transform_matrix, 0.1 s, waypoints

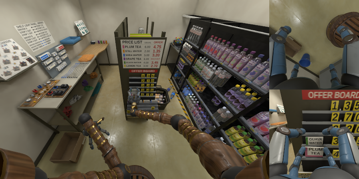R 892 2 214, 100 0 5, 4 -71 -70, 96, tips 0 -54 178, 51 0 177, 4 62 178, -59 -4 179. L 445 355 98, 0 0 -100, 0 -100 0, 195, tips 0 110 179, 110 0 179, 0 -110 179, -110 0 179. Base. Head 0 43. Camera 120 0 973, 73 0 -68, 0 -100 0
right matrix: -0.039 0.039 0.998 0.892 -0.706 -0.709 0.000 0.002 0.707 -0.705 0.055 0.214; gripper: 0.096; thumb: 0.000 -0.054 0.178; index: 0.051 0.000 0.177; middle: 0.004 0.062 0.178; ring: -0.059 -0.004 0.179
left matrix: 1.000 0.000 -0.002 0.445 0.000 -1.000 0.001 0.355 -0.002 -0.001 -1.000 0.098; gripper: 0.195; thumb: 0.000 0.110 0.179; index: 0.110 0.000 0.179; middle: 0.000 -0.110 0.179; ring: -0.110 0.000 0.179
base: 0.000 0.000 0.000
head: -0.001 0.749

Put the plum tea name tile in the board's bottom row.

right matrix: -0.042 0.041 0.998 0.892 -0.699 -0.715 0.000 0.003 0.714 -0.698 0.059 0.213; gripper: 0.082; index: 0.052 0.000 0.177; middle: 0.000 0.055 0.177; ring: -0.051 0.000 0.177
left matrix: 1.000 0.000 -0.001 0.445 0.000 -1.000 0.001 0.355 -0.001 -0.001 -1.000 0.099
head: -0.002 0.750
